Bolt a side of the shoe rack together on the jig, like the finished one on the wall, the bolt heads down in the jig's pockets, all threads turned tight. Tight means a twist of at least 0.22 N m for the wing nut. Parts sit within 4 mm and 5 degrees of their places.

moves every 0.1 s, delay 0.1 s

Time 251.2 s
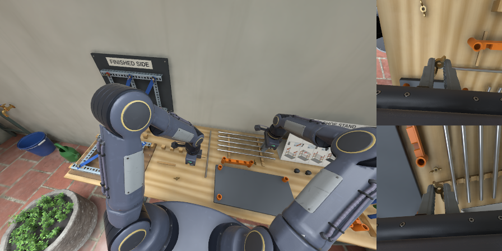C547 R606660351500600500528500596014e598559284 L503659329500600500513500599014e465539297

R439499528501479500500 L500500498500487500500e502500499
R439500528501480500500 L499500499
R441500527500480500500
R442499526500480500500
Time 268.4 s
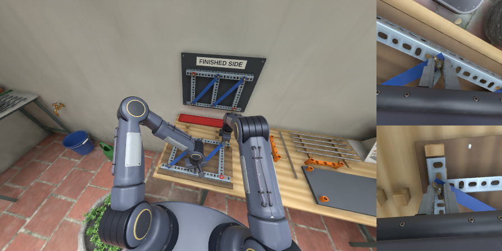C547 R559682378500600499469499405014e549577315 L508682327500600500400500493014e449572333

R500499499500560499500 L500500499500553500500e491512506
R500499500500561499500 L500500499500554500500
R500499500500561500500 L500500499500553500500
R500499499501557500510 L500500499500550500510
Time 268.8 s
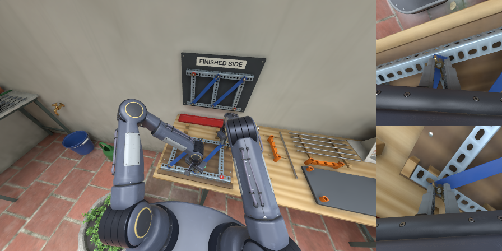C547 R559682378500600499407500463014e542579316 L508682327500600500424500565014e446576335

R500499499501537499506 L500500499500532500506
L500500499500512500500
R500499500500502500500
L500499499
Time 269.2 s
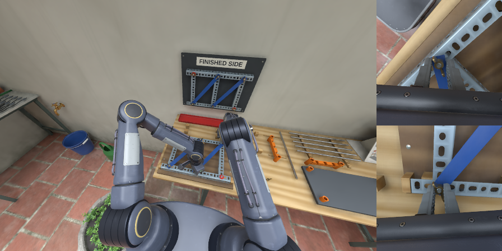C547 R559682378500600500400500507019e537580316 L508682327500600500454500589022e445578336

hold
R500500498500495500526 L500499499500496500526
R500500498500475500500 L500500499500475500500e501499500
R500499499500453500500 L500500499500452500500
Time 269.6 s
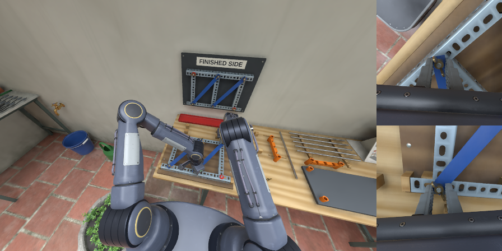C547 R559682378500600500400500500020e538580316 L508682327500600500449500586021e445578336

R501499499500441500500 L500499499500441500500
R501499499500440500500 L500499499500440500500e506491496
R500499498500438500500 L500499499500438500500
R500499499500439500500 L500500499500439500500
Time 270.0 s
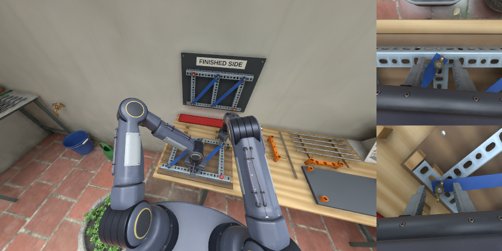C547 R559682378501600500433500425046e544578316 L508682327500600500402500519046e447575335

R500499499500439500500 L500499499500439500500e509490495
R500499499500439500500 L500499499500439500500
R500499499500440500500 L500499499500439500500
R500500499499439500500 L500499499500439501500e511490494
